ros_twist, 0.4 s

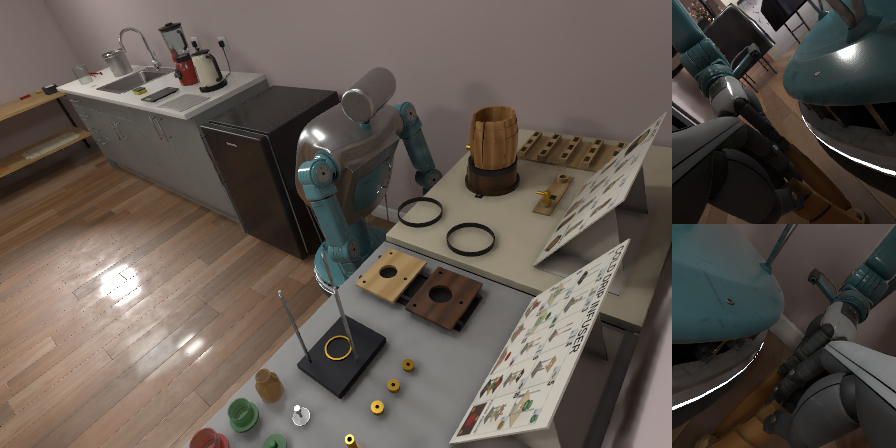R 288 -33 197, 0 21 -98, 0 98 21, 2, tips 16 37 123, 24 55 126, 7 55 125. L 287 52 194, 0 -24 -97, -3 97 -24, 3, tips 15 -37 124, 24 -54 125, 6 -55 125. Base. Camera 1160 -919 1575, -65 47 -60, 69 69 -21

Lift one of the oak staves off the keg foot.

right_twist: {linear: {x: 0.012, y: 0.001, z: -0.002}, angular: {x: 0.00, y: 0.00, z: 0.00}}
right_gripper: {position: 0.000}
right_thumb: {thumb_x: 0.000, thumb_y: 0.000, thumb_z: 0.000}
right_index: {index_x: 0.000, index_y: 0.000, index_z: 0.000}
right_middle: {middle_x: 0.000, middle_y: 0.000, middle_z: 0.000}
left_twist: {linear: {x: 0.013, y: 0.001, z: -0.003}, angular: {x: 0.00, y: 0.00, z: 0.00}}
left_gripper: {position: 0.000}
left_thumb: {thumb_x: 0.000, thumb_y: 0.000, thumb_z: 0.000}
left_index: {index_x: 0.000, index_y: 0.000, index_z: 0.000}
left_middle: {middle_x: 0.000, middle_y: 0.000, middle_z: 0.000}
cmd_vel: {linear: {x: 0.000, y: 0.000}, angular: {z: 0.000}}
